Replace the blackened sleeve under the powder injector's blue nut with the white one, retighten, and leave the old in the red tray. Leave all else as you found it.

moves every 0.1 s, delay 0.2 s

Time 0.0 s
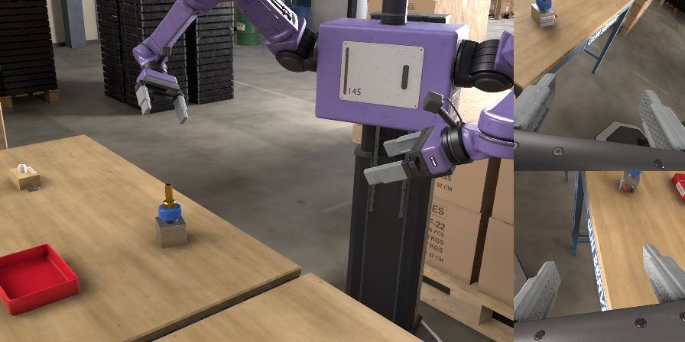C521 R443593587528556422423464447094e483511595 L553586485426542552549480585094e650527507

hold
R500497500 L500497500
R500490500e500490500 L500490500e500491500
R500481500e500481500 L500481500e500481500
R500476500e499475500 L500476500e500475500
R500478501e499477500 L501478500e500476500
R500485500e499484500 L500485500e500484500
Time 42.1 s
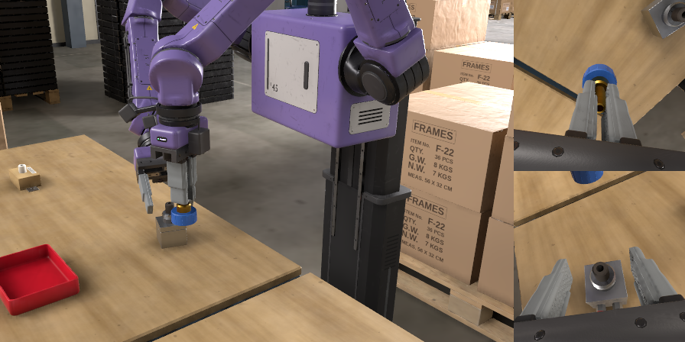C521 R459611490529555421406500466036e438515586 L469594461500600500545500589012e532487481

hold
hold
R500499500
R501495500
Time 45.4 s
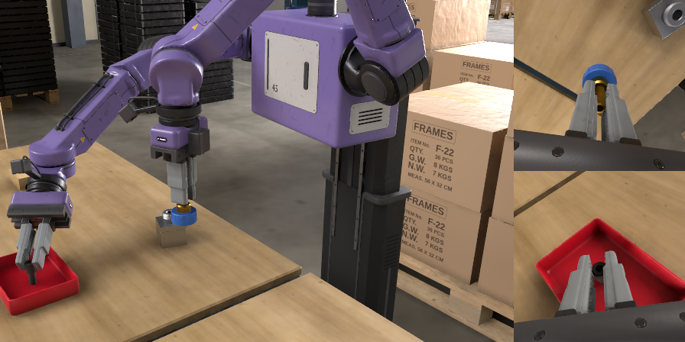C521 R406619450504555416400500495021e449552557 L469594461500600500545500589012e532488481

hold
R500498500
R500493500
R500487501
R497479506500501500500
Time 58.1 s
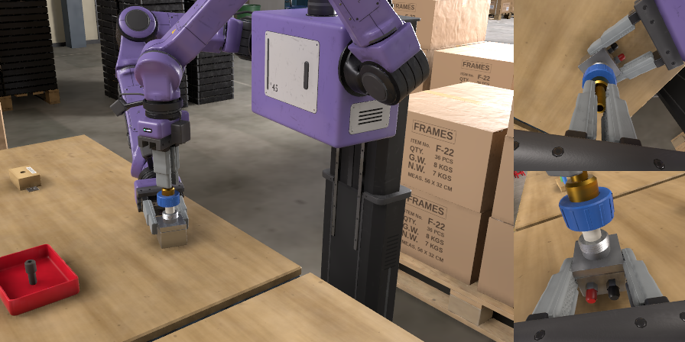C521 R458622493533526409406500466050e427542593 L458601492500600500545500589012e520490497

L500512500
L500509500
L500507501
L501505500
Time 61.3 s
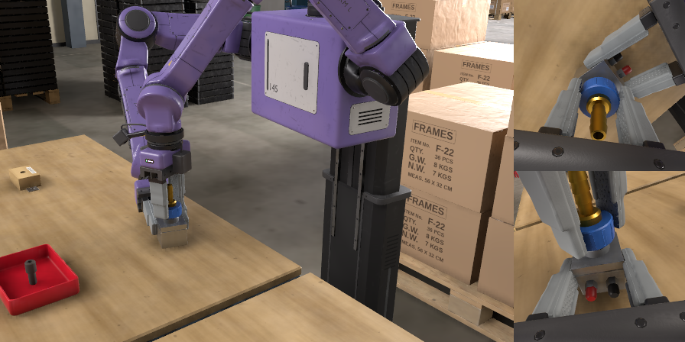C521 R458623493533526409406500465050e427542593 L458614492501600500546500589041e513496496

L501500500500564500500
L500500500501567500500e506508464
L500500500501569500500
L500500500501569500500
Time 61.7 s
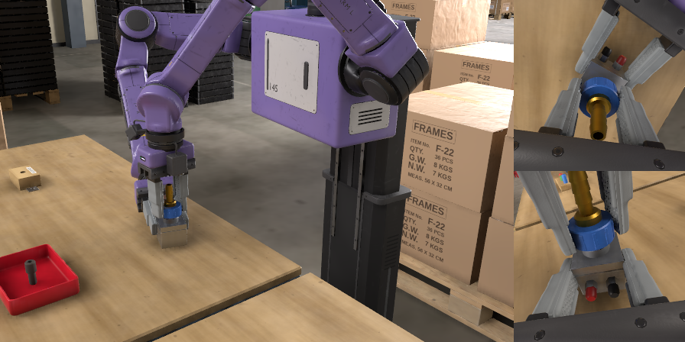C521 R458623493533526409406500466050e427542593 L458614492500600500587500548041e515497486

L500499500500569500500e506514464
L500499500500568500500
L500500500500568500500
L499500499500569500500e506522466
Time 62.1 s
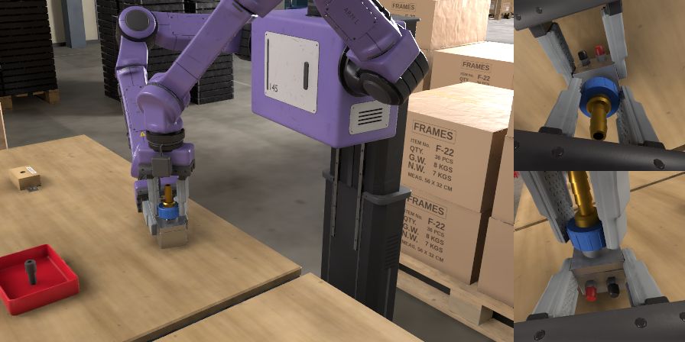C521 R458623493533526409406501466050e427542593 L458614492500600500596500470041e517502474

L499500500500569499500
L499500500500569499500
L499500500500569500500e506525472
L499500500500569500500
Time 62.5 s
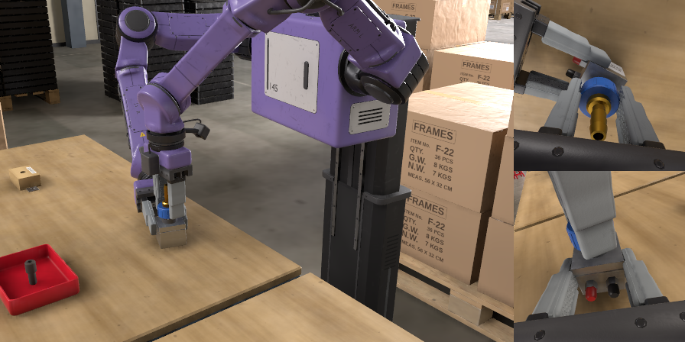C521 R457623493533526409406501466050e427542593 L458614492500600500545500411041e519508464

L499500501500569500500
L499500501500569500500e504525480
L499500501500569500500
L499500502500568500500e504526483
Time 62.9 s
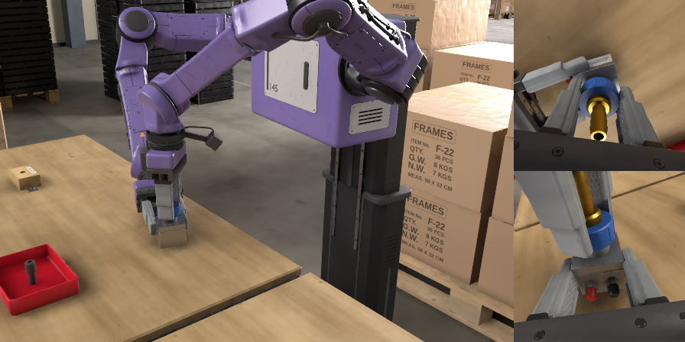C521 R457623493533526409406501466050e427542593 L458614492500600500467500406041e521516456

L499500502500568500500
L500500502500569500500
L500500502501569500500e503523488
L500500502501569500500
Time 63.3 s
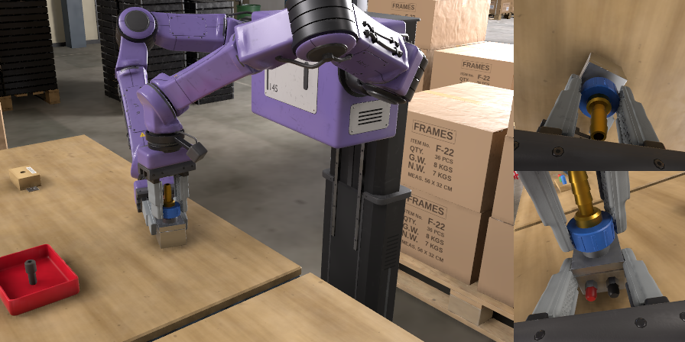C521 R457623493533525409406500466050e427542593 L458614491501600500409500458041e522524451

L500500502501569500500e503523490
L500500502501569500500
L500500503501569500500e503522492
L500500503501569500500
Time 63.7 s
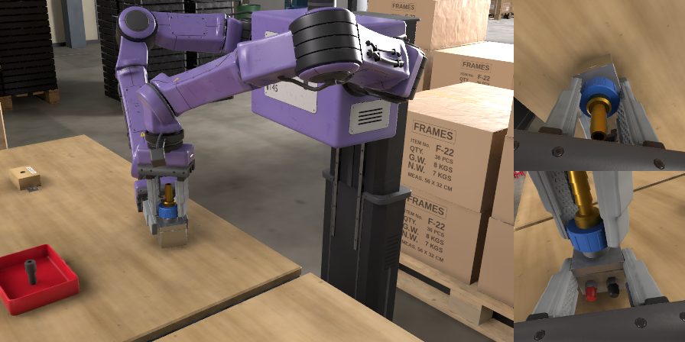C521 R458623493533526409406500466050e427542593 L458614491501600500407501536041e523532447

L501500502501569500500e504520493
L501500502501569500500
L501500502501569500500e504521494
L501500502501569500500
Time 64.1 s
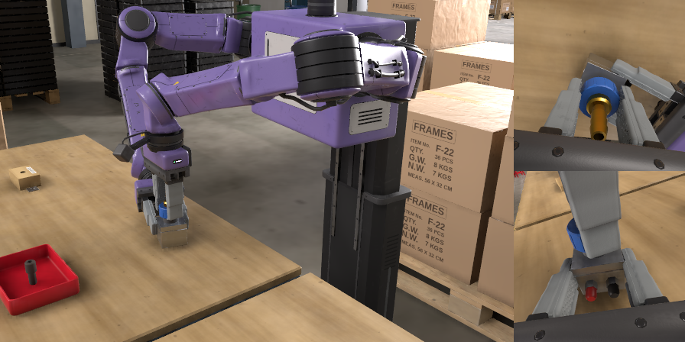C521 R458623493533526409406500465050e427542593 L458615492501600500461501592041e524538445

L501500501501569500500
L501500501501570500500e504519496
L501500501501570500500
L501500501500557500500
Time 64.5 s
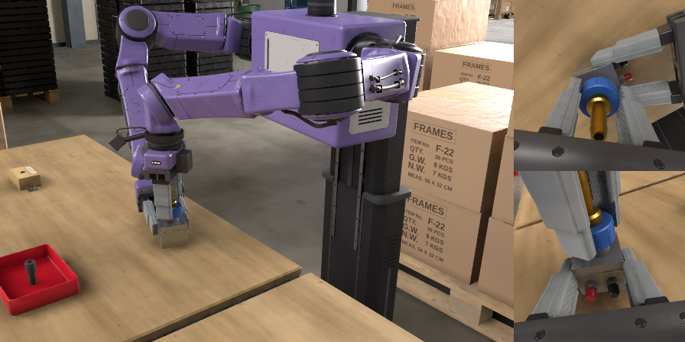C521 R458623493533527410406500465050e427542593 L458615492501600500539500592041e525544444

L500499500500536500500
hold
hold
hold
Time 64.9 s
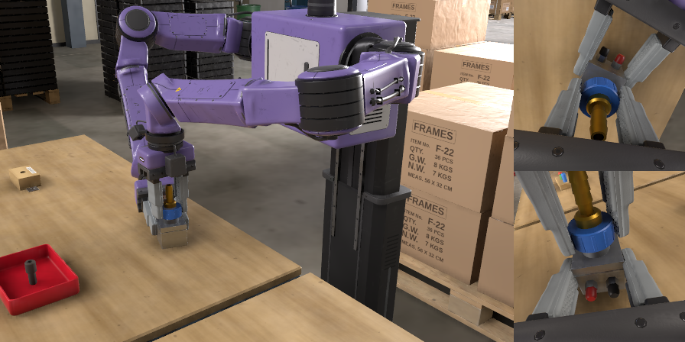C521 R458623493533527409406500466050e427542593 L458615492501600499585500553041e525548444

hold
L501500500500500501514
hold
hold
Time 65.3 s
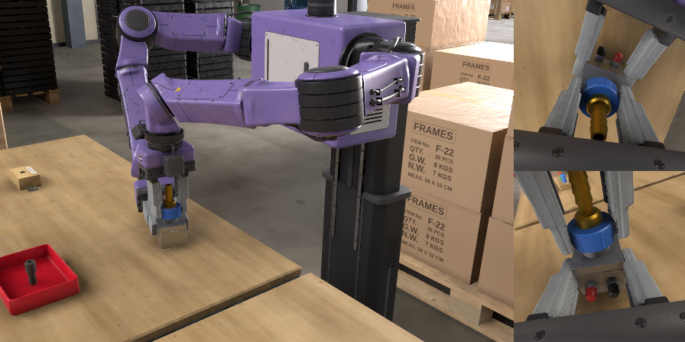C521 R458623493533527409406500466050e427542593 L458615492501600500586500551043e525548443

hold
L500500501500496500500
L500500500500477500500e500497500
L500499500500456500500
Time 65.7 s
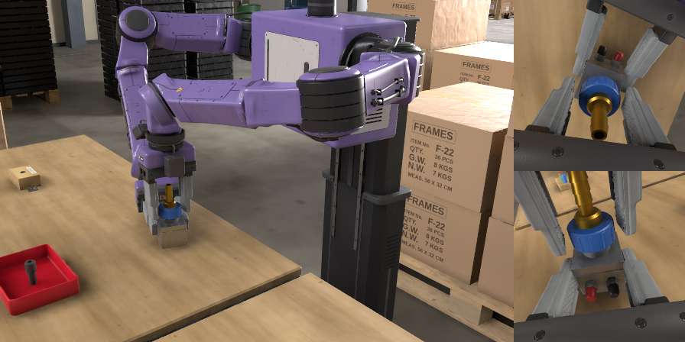C521 R458623493533526409406500466050e427542593 L458615492500600500586500552055e525548443

L500499500500440500500e498487502
Re501498497 L500499501500433500500
L500500501500431500500
L501499501500430500500e498483503
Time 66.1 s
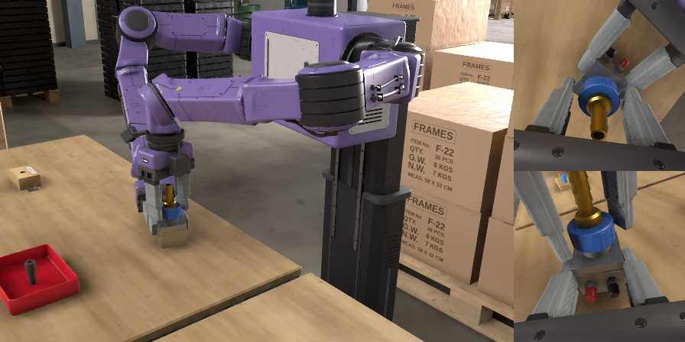C521 R458623493533526409406500466050e427542593 L458615492500600500551500586055e525544444

L501499500500430500500
L500499500500430500500
L500500500500431500500e498481505
L500500500500431500500
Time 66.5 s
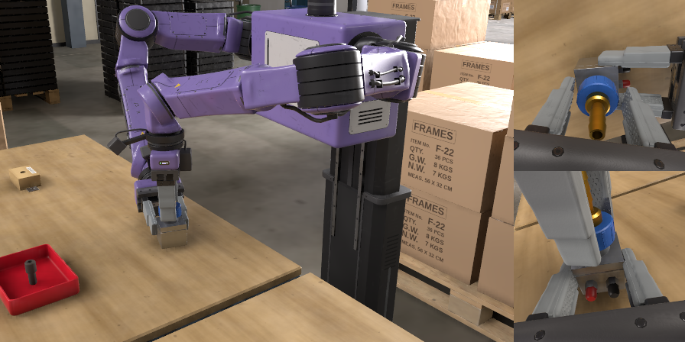C521 R458623493533526409406500466050e428541592 L458615492501600500482500598055e524539445

L500500500499431500500e497484506
L500499500499430500500
L501499500500430500500
L501499501500430500500e497480509
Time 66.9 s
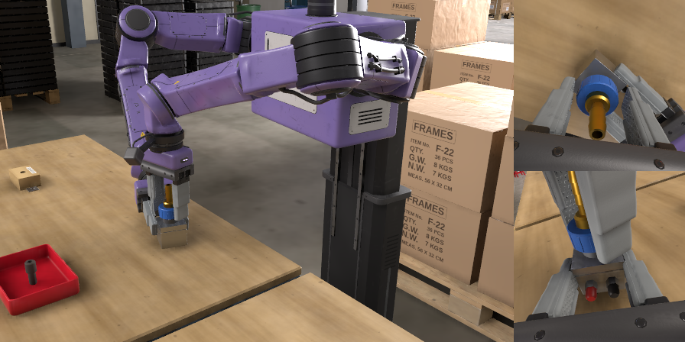C521 R458623493533526409406500466050e428541592 L458615492500600500412500547055e523531447

L501499501500431500500
L500500500500431500500
L500500500500431500500e495477514
L500499500500430500500
